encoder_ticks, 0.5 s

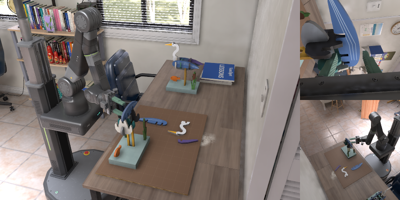R joints 11 33 133 13 -76 87, 465 -190 255, 92 -39 -2, 1 -1 100, 56. Torso joints 417. Base. Camera 946 -1159 952, -28 81 -52, 95 32 -3
2168,2427,3566,2196,1180,3039,56,417,0,0,2048

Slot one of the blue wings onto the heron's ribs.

2215,2217,3539,2150,1584,3030,46,417,0,0,2048
